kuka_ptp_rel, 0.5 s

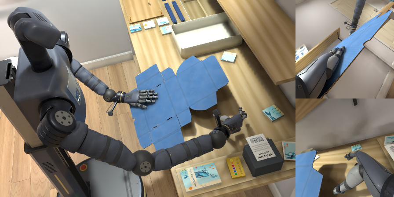R joints 47 17 -36 46 94 -37 4, 730 -85 860, 5 87 -50, 100 -6 0, 96, tips 16 -12 123, 23 106 124, 6 106 125, -10 40 66, -21 39 60. L joints -15 42 -42 95 52 35 -37, 403 180 716, 75 -21 -63, -51 43 -75, 30, tips 56 -104 75, 27 -144 96, 4 -154 101, -18 -146 97, -40 -122 86. Torso joints 701. Base. Camera 350 -924 2030, 3 66 -75, 97 -19 -13

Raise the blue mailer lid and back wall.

R: PTP_REL {A1 0.24, A2 -3.32, A3 -2.43, A4 0.74, A5 -4.21, A6 3.56, A7 4.88}
L: PTP_REL {A1 -0.11, A2 0.02, A3 0.02, A4 0.06, A5 -0.01, A6 0.04, A7 -0.05}
L: GRIP(30.2)
L: SET_thumb({thumb_x 0.8, thumb_y 1.3, thumb_z -0.5})
L: SET_middle({middle_x 0.2, middle_y -0.5, middle_z 0.9})
L: SET_ring({ring_x 0.0, ring_y 1.6, ring_z 0.6})
L: SET_little({little_x 0.6, little_y 1.0, little_z 0.9})
